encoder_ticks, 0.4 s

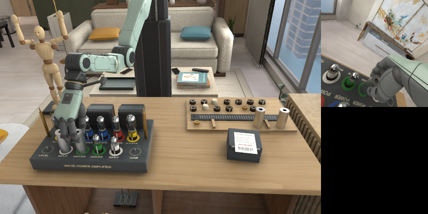R joints 17 43 70 4 -75 -6, 814 -183 140, 2 0 -100, 98 -18 2, 29, tips 21 32 148, 31 79 150, 8 80 149, -14 52 67. Torso joints 623. Base. Camera 1511 185 703, -84 -7 -53, -6 100 -4
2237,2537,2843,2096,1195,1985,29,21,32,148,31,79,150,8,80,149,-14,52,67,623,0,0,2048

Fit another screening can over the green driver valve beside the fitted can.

2237,2536,2832,2094,1194,1984,14,26,78,128,28,54,140,7,58,139,-14,52,67,622,0,0,2048
